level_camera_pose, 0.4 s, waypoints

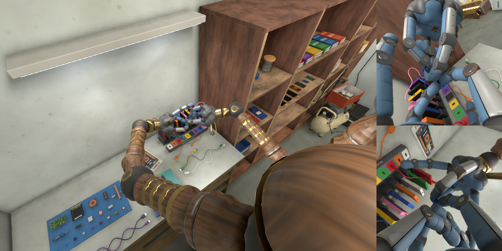R -24 749 731, -91 38 14, -29 -86 42, 0, tips 0 33 117, 10 0 176, 1 -8 152, -10 0 176. L -29 773 728, 86 32 39, 45 -14 -88, 2, tips 0 13 163, 119 0 176, 0 -9 160, -117 0 177. Base. Camera 1020, -2 74 67, 100 3 0
R494687433409538514471414542000t500500500i500500500m500500500r500500500 L493693432586532539545486412002t500500500i500500500m500500500r500500500 B500500500

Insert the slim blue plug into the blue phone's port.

Rt500502505i481499488m499487489r520499486 L493693432586532539545486412010t500504500m500495500
